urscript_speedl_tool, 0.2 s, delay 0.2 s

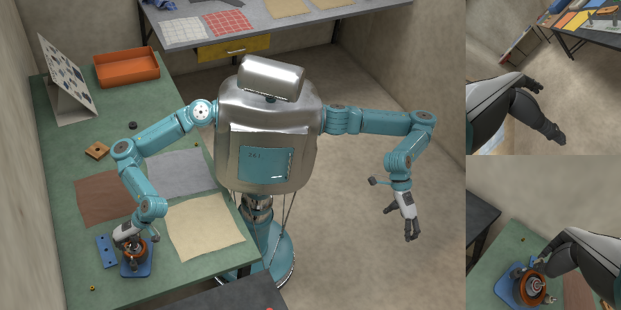R -311 1342 806, -1 100 -1, -99 -1 -13, 2, tips 16 34 124, 16 58 126, 6 44 63. L 585 1229 845, 0 100 0, -44 0 90, 96, tips 15 12 123, 21 -106 124, 4 -106 125. Base. Camera 1512, 2 73 68, 100 -3 0

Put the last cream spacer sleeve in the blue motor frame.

speedl(in_tool([0.000, 0.000, 0.000, 0.00, 0.00, 0.00]), a=5) # right
rq_move(255) # right
set_thumb([0.000, 0.000, 0.000]) # right
set_index([0.000, 0.000, 0.000]) # right
set_middle([0.000, 0.000, 0.000]) # right
speedl(in_tool([0.000, 0.000, 0.000, 0.00, 0.00, 0.00]), a=5) # left
rq_move(0) # left
set_thumb([0.000, 0.000, 0.000]) # left
set_index([0.000, 0.000, 0.000]) # left
set_middle([0.000, 0.000, 0.000]) # left
set_base([0.000, 0.000, 0.00])
